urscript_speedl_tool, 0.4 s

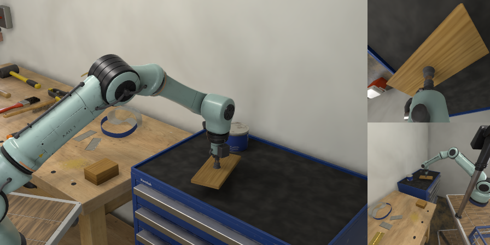R 98 779 1316, 0 100 0, 84 0 55, 0. Camera 1795, 0 43 90, 100 1 0

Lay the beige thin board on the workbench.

speedl(in_tool([0.157, -0.085, -0.001, 0.00, 0.00, -0.16]), a=5)
rq_move(255)
